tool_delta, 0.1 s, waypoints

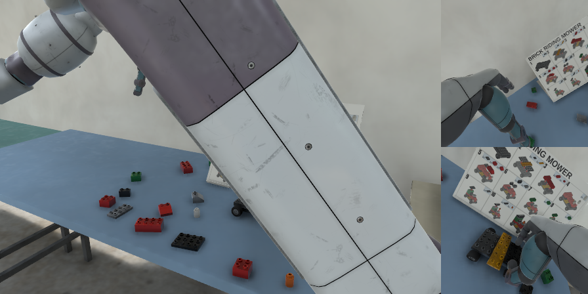R 133 401 766, 0 100 1, 52 0 85, 26, tips 24 25 137, 24 89 139, 8 54 93. L -191 140 994, 0 100 0, -56 0 -83, 119, tips 21 14 152, 30 -130 154, 6 -130 154. Base. Camera 447, 0 31 95, 100 1 0

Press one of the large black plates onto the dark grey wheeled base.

R500500495499501501504t500500499i498509503m499500500 L500500500t500500500 B501500500
